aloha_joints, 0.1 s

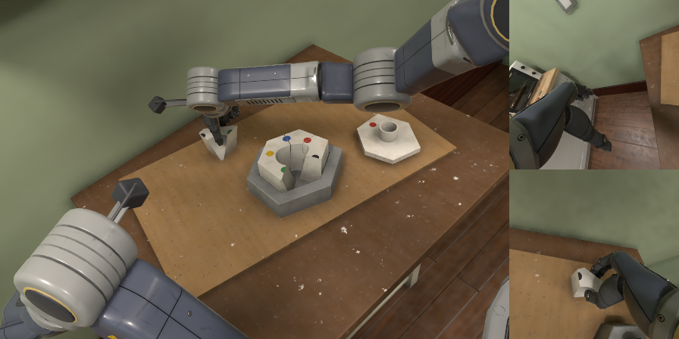R joints 30 47 -53 52 -1 -78 82, 611 -366 68, 0 0 -100, 39 -92 0, 26, tips 15 25 124, 24 67 126, 6 65 125, -10 40 59, -21 40 53. L joints -3 33 0 106 -2 -102 3, 523 174 265, 0 0 -100, -100 0 0, 96, tips 15 12 123, 21 -106 124, 4 -106 125, -13 -107 122, -28 -104 102. Torso joints 676. Base. Camera 184 305 755, 33 -61 -72, -93 -33 -14
[-0.058, 0.573, -0.006, 1.856, -0.037, -1.783, 0.045, 1.00, 0.015, 0.012, 0.123, 0.021, -0.106, 0.124, 0.004, -0.106, 0.125, -0.013, -0.107, 0.122, -0.028, -0.104, 0.102, 0.515, 0.815, -0.919, 0.911, -0.025, -1.369, 1.425, 0.27, 0.015, 0.025, 0.124, 0.024, 0.067, 0.126, 0.006, 0.065, 0.125, -0.010, 0.040, 0.059, -0.021, 0.040, 0.053, 0.676, 0.000, 0.000, 0.000]

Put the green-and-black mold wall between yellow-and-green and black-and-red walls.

[-0.058, 0.572, -0.006, 1.857, -0.036, -1.783, 0.045, 1.00, 0.015, 0.012, 0.123, 0.021, -0.106, 0.124, 0.004, -0.106, 0.125, -0.013, -0.107, 0.122, -0.028, -0.104, 0.102, 0.521, 0.819, -0.916, 0.934, -0.024, -1.391, 1.416, 0.11, 0.016, 0.040, 0.120, 0.023, 0.058, 0.124, 0.006, 0.058, 0.123, -0.010, 0.041, 0.057, -0.021, 0.041, 0.052, 0.676, 0.000, 0.000, 0.000]
